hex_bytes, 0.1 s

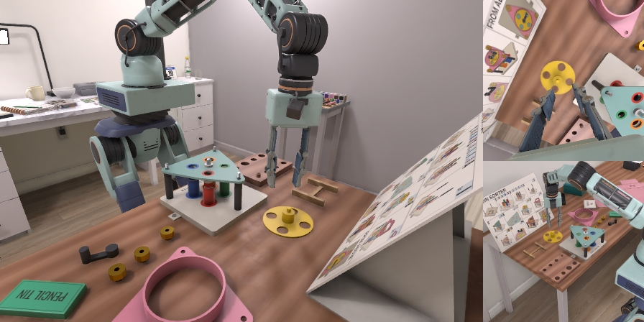R 100 262 512, -2 100 1, -99 -2 -12, 44. Base. Camera 1153, 1 40 91, 100 -2 0

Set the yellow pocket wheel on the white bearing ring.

8177CE89C800800800AE7800800800
